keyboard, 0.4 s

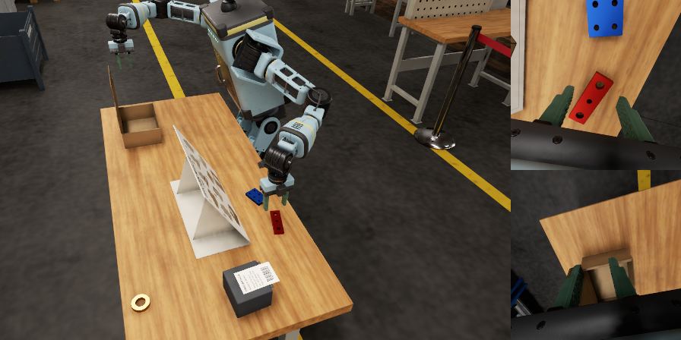R -612 768 1777, 4 100 -9, 95 -1 33, 38. L 101 946 1008, 0 100 0, 91 0 41, 63. Base. Camera 1810, 2 62 79, 100 -3 0

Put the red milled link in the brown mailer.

L> d7 f25 s26 e15
